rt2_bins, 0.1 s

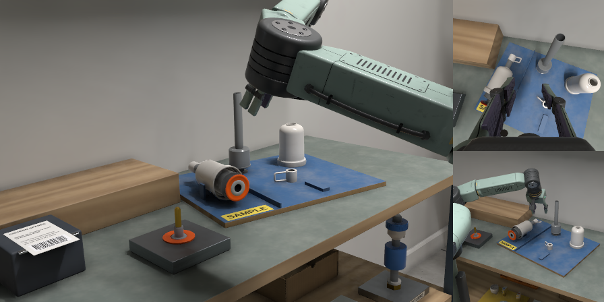R 780 -309 212, 50 -7 -86, -14 -99 0, 51. Camera 247 769 421, 48 -84 -26, -87 -49 -4

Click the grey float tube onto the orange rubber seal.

0 133 115 125 127 125 125 148
